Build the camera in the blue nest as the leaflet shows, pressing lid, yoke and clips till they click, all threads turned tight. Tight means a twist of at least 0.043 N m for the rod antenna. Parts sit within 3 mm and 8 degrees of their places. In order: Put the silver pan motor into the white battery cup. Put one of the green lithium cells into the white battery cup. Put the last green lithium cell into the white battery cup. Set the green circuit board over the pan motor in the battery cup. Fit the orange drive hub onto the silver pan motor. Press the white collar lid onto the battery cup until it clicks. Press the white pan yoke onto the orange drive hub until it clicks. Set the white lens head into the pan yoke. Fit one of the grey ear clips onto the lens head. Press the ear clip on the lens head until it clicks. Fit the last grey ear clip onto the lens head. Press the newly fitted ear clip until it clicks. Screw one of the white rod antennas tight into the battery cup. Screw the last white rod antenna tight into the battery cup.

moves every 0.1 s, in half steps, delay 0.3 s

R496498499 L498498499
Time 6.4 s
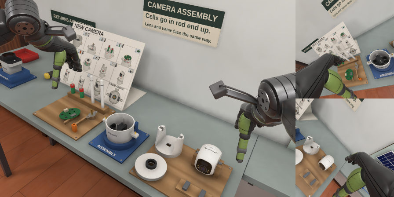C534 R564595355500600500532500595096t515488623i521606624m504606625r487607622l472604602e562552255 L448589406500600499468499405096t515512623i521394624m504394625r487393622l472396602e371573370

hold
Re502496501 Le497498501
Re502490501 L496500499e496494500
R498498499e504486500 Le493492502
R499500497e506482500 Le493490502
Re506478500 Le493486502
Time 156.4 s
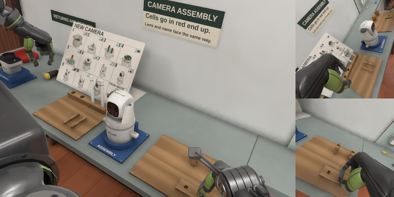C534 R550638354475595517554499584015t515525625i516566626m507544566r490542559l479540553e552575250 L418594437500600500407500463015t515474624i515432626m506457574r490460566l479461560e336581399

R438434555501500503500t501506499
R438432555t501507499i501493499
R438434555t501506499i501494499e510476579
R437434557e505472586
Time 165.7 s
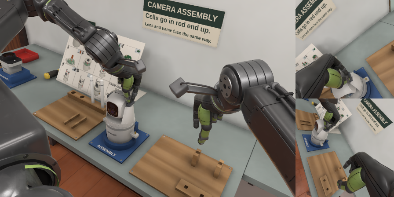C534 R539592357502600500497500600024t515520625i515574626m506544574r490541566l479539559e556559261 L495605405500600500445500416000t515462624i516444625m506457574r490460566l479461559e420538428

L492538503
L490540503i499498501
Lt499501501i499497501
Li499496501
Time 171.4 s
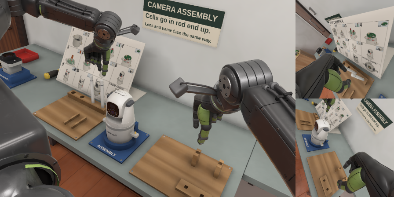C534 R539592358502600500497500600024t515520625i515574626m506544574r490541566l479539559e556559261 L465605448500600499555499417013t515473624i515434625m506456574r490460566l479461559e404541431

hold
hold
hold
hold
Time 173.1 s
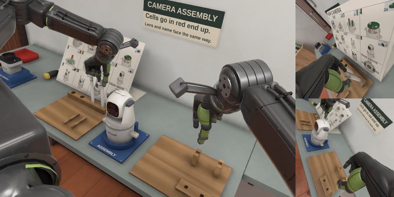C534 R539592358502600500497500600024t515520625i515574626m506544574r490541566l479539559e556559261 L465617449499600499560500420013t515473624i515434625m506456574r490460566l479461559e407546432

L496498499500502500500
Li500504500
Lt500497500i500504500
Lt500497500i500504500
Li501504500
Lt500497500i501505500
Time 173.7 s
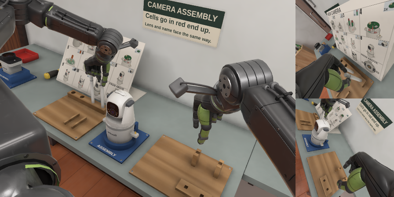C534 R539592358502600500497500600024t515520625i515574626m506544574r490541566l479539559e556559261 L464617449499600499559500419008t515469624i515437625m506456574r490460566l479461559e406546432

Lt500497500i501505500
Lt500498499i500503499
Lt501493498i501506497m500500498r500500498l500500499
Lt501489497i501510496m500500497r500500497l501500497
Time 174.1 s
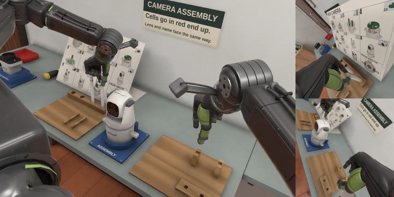C534 R539592358502600500497500600024t515520625i515574626m506544574r490541566l479539559e556559261 L464617449499600499559500419003t515467624i516441626m506456574r490460566l479461559e406546432

L498496499t501489497
L498484499t501489497m500500497r500500497
L499468497i502511496m500500497r500500497l501500497
L499460497t501489496m500500497
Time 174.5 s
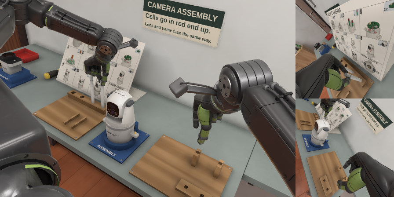C534 R539592358502600500497500600024t515520625i515574626m506544574r490541566l479539559e556559261 L464617449499600499559500419002t515466624i516443625m506456573r490460565l479461558e406546432

L497460497t501488496m500500497r500500497e496480494
L496462499m500500497r500500497l500500498e496480494
L498468499i502512496m500500497e497486497
L500480500m500500497r499499497l500499498e501492498
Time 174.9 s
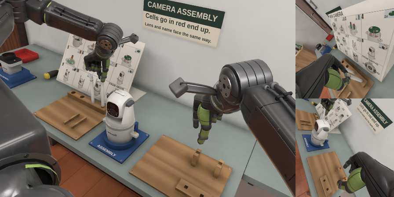C534 R539592358502600500497500600024t515520625i515574626m506544574r490541566l479539559e556559261 L464611449499600500559500419001t515466624i516443625m506456569r491460561l480461555e405544432

L498494499
Lm500500497l500499499
hold
L500494496
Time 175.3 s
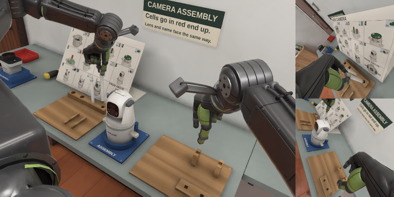C534 R539592358502600500497500600024t515520625i515574626m506544574r490541566l479539559e556559261 L464605449500600499559500419001t515465624i516443625m506456566r491460558l479461553e405541431

L504480489501498498500m500499499r500498499l500499499
L511466478
L516454459500496500500e524460483
L518448443500492500500e532438472
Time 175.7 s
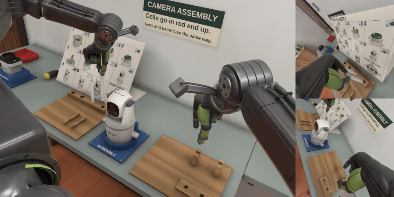C534 R539592358502600500497500600024t515520625i515574626m506544574r490541566l479539559e556559261 L464605449499600499559500419001t515465624i516443625m506456563r490459557l479460552e405541431

L516462427500490500500e535442471
L509484416500488500500e537454471
L503502420500486500500e541464473
L499510431497482501500e538478480
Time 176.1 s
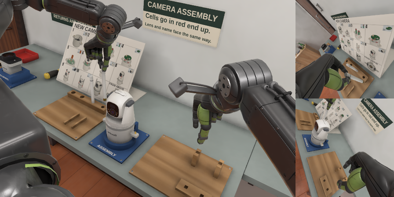C534 R539592358502600500497500600024t515520625i515574626m506544574r490541566l479539559e556559261 L467598443500600500561500421002t515465624i516443625m506455563r490458556l478459551e409533427

L497514452497476501500e532494489
L498514471498476499500e528496489
L498508489500484500500e516494493
hold
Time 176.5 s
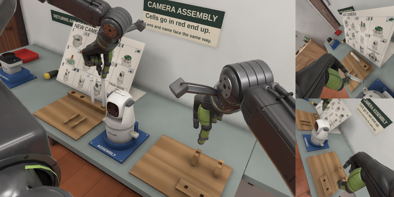C534 R539592357502600500497500600024t515520625i515574626m506544574r490541566l479539559e556559261 L469595425500600500570500429002t515465624i516443625m506455563r490458556l478459551e416525422

hold
hold
hold
hold
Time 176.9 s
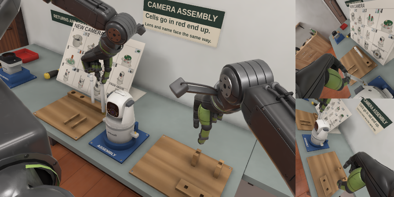C534 R539592358502600500497500600024t515520625i515574626m506544574r490541566l479539559e556558261 L469598421500600500578500438002t515465624i516443625m506455563r490458556l478459551e420524420

hold
L496498500
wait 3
L504500495
L513500490
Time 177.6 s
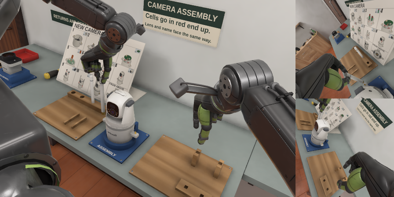C534 R539592358501600500497500600024t515520625i515574626m506544574r490541566l479539559e556559261 L469598421500600500578500438002t515465624i516443625m506455563r490458556l478459551e420524421

L513500490
L507498494
L501500496
L498502499
L496506499
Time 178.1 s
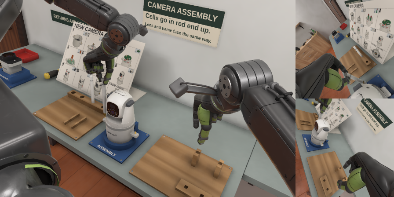C534 R539592358502600500497500600024t515520625i515574626m506544574r490541566l479539559e556559261 L471598420500600500578500438002t515465624i516443625m506455563r490458556l478459551e422524420

L496508499
L498508499
L498506499
L498506499
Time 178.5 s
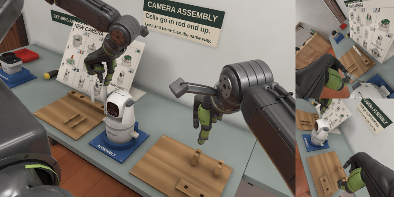C534 R539592358502600500497500600024t515520625i515574626m506544574r490541566l479539559e556559261 L472599420500600500578500438002t515465624i516443625m506455563r490458556l478459551e423524420

L496506500
L496502500
hold
hold
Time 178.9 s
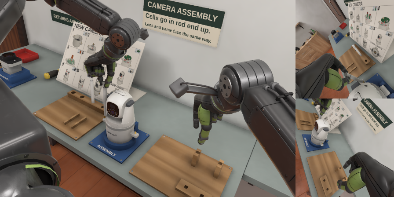C534 R539592358501600500497500600024t515520625i515574626m506544574r490541566l479539559e556559261 L472601419500600500578500438002t515465624i516443625m506455563r490458556l478459551e424525420

L500500500499500497500
L500500500499508497500
L499500502499546497500
L497500501501586498500e454494508
L497500501503606499500
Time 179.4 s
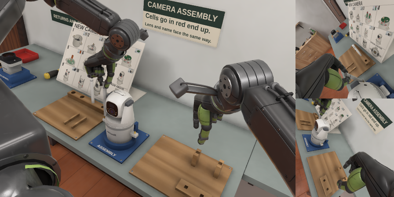C534 R539592357501600500497500600024t515520625i515574626m506544574r490541566l479539559e556559261 L472601420500600500578499437002t515465624i516443625m506455563r490458556l478459551e424525420

L497500501502610501500t503488497r500499499l500499500e420506518
L497500501500610500500
L498500499501610498500e392530518
L498500499501610498500
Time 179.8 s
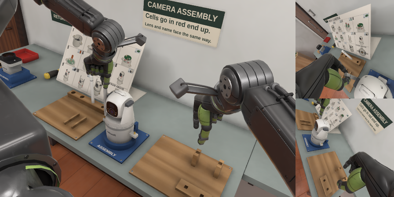C534 R539592357501600500497500600024t515520625i515574626m506544574r490541566l479539559e556559261 L472601420501600499536499407002t515465624i516443625m506455563r490458556l478459551e415525422

L498500499503608499500
L496502499503600499500e402556503
L497502497500592500500t500489496
L499502497500586500500
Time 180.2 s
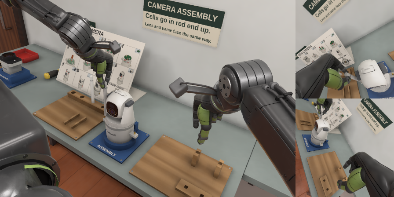C534 R539592358501600500497500600024t515520625i515574626m506544574r490541566l479539559e556559261 L472601420500600499456499410001t517465624i516443625m506455563r490457556l478458551e392531426

L499502497500580500500
L499502497500576500500e479542505
L499502497498578499500e496550511
L498500499498580499500e507552516
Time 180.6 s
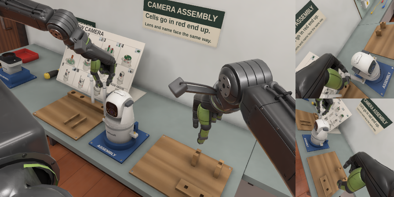C534 R539592358502600500497500600024t515520625i515574626m506544574r490541566l479539559e556559261 L472601420500600500408500461001t517465624i516443625m506455563r490457556l478458551e375541426

L497500497500582500500e527548519
L497500497499590502500
L497500497499600502500
L500500496498608499500
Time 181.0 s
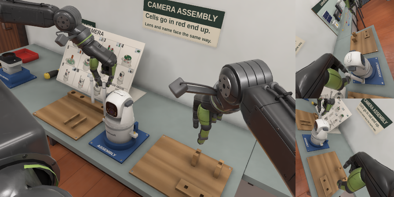C534 R539592358502600500497500600024t515520625i515574626m506544574r490541566l479539559e556559261 L472601420501600500402501518001t517465624i516443625m506455563r490457556l478458551e373551428

L500500496500610500500
L500498496500610500500
L499498497500610500500e603498506
L499498497500610500500e600490498
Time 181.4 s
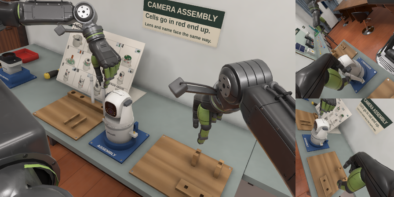C534 R539592358502600500497500600024t515520625i515574626m506544574r490541566l479539559e556559261 L472601420501600499437501578002t517465624i516443625m506455563r490457556l478458551e385556433

L497498497503610499500e595484492
L499498497503610499500e583472485
L499498497502608501500e571454478
L498498499502572501500e548460482
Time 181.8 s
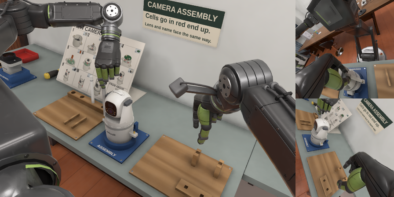C534 R539592358502600500497500600024t515520625i515574626m506544574r490541566l479539559e556559261 L472601420501600499514501599002t517465624i516443625m506455563r490457556l478458551e406556434

L496498499500528500500
L496498500500506500500t499489496
hold
hold
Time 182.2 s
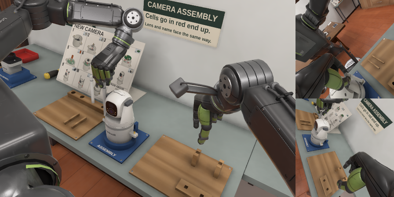C534 R539592357501600500497500600024t515520625i515574626m506544574r490541566l479539559e556559261 L472601419501600499576500565002t517465624i516443625m506455563r490457556l478458551e420548431

hold
L499498497t500490497i501510496e503492497
L500498496t500496499i500504499e504486495
Lt500501500i500499500
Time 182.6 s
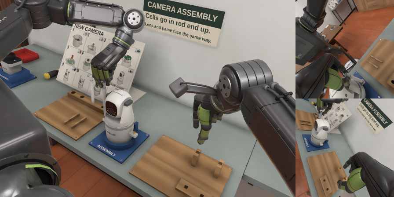C534 R539592358502600500497500600024t515520625i515574626m506544574r490541566l479539559e556559261 L472601420500600499578500563002t515465624i516443625m506455563r490457556l478458551e421548430

L496498499500492500500t500503500i500497500
L496500499500454500500t500504500i500495500e480492503
L498500499500414500500t501504500
L497498501498394499500
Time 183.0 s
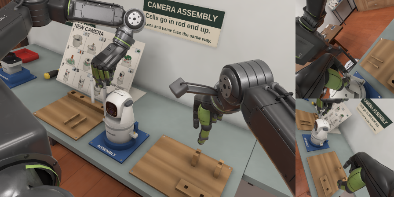C534 R539592358501600500497500600024t515520625i515574626m506544574r490541566l479539559e556559261 L472601419501600499577500563003t515466624i516442625m506455563r490457556l478458551e421546430

L496498500498392499500t500501500i499497500m500499503r500501502l500501501
L496498500498390499500m500501507r500502506l501503503e407506507
L498496499500390500500m500501505r500502505l501502506
L499498497500390500500m500502507r500503505l500501504e402498492
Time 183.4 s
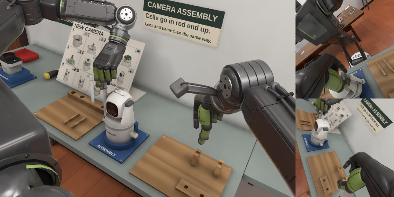C534 R539592358501600500497500600024t515520625i515574626m506544574r490541566l479539559e556559261 L473601419500600499534500594010t515471624i516438625m506455563r490457556l478458551e412546432

L499498497500392500500m500499504r500502504l500500502
L499498497499396497500l500500502
L498498499499402497500m500500502r500500502e429490479
L498498499500410500500m500500502r500499502
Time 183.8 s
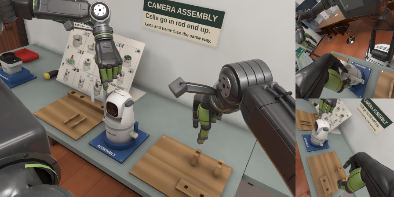C534 R539592358502600500497500600024t515520625i515574626m506544574r490541566l479539559e556559261 L472601420500600500455500589011t515471624i515435625m507456569r490460561l478460556e391547432

L501496498500420500500l500500502
L501498496498426499500m500500501
L499498497498428499500
L498498499500428500500r500500501e499494497
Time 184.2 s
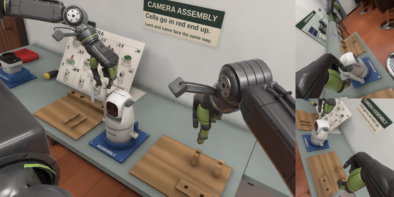C534 R539592358502600500497500600024t515520625i515574626m506544574r490541566l479539559e556559261 L472601420500600500407501536011t515471624i515435625m507456573r490461564l478460557e376545428

L500496500500428500500l501501501e512508507
L499496502500422500500e528514515
L499496502500414500500e548512521
L500498500500406500500
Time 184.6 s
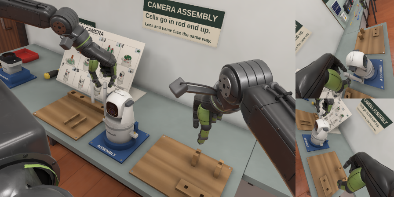C534 R539592358502600500497500600024t515520625i515574626m506544574r490541566l479539559e556559261 L472601419501600499401500483011t515471624i515435625m507456574r490460566l478460559e373542426

L501498498498398499500
L501496496498392499500
L500498496500390500500e621454493
L497500497499390502500
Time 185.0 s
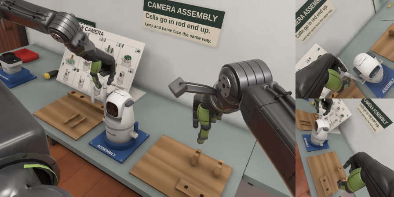C534 R539592358502600500497500600024t515520625i515574626m506544574r490541566l479539559e556559261 L472601420500600499430499429011t515471624i515435625m507456574r490460566l479461560e382543429

L496498499499390502500e604470480
L497500497497390503500e594460468
L497498497497390503500e582454459
L497496497499404502500e561464464
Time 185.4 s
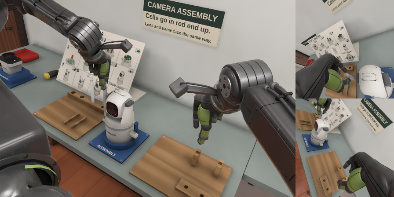C534 R539592358502600500497500600024t515520625i515574626m506544574r490541566l479539559e556559261 L472601420502600499493499400011t515471624i515435625m507456574r490460566l479461560e406535428

L498496499500444500500
hold
L496500500
hold
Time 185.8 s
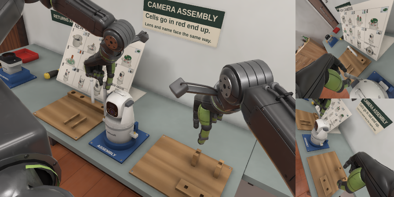C534 R539592358501600500497500600024t515520625i515574626m506544574r490541566l479539559e556559261 L472601419501600499573499431011t515471624i515435625m507456574r490460566l479461560e422526421

hold
L498498499t500499500i500503500
L497498501501500503500t500496500i501505500
Li501505500
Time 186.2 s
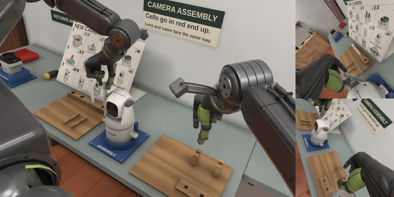C534 R539592358502600500497500600024t515520625i515574626m506544574r490541566l479539559e556559261 L472601419501600499578499437011t515471624i515435625m507456574r490460566l479461560e423526421

L496498499t500496500i501505500
Lt500497500i500505500
Lt500497500i500505500
Lt500499500i500502499
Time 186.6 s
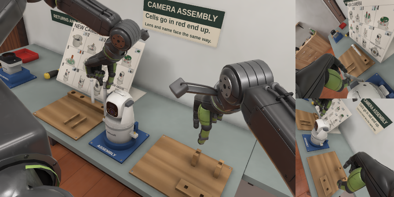C534 R539592358501600500497500600024t515520625i515574626m506544574r490541566l479539559e556559261 L472601420500600500578500437006t515468624i516439626m507456574r490460566l479461560e424526421

L498498499500508500500t500494498i501506497m500501499r500500498l500500499
L498498499500546500500t501489497i502511496m500500497r500500497l500500497
L497498501501586498500t501488496i502512496l501500497e454492508
L497498501501604498500i502513496m500500497r500500497
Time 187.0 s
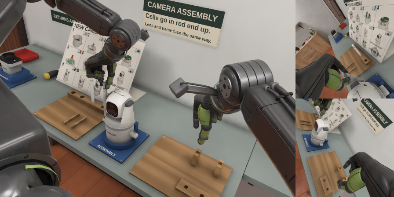C534 R539592358501600500497500600024t515520625i515574626m506544574r490541566l479539559e556559261 L472601419500600500578500437003t515467624i516442626m507456574r490460566l479461560e424526421

L497498501500608500500m500500497r500500497l501499497
L498498499500610500500m500500497e404514521
L498498499500610500500m500500497r500500497
L498498499500608500500t500488496m500500497r500500497l500500498
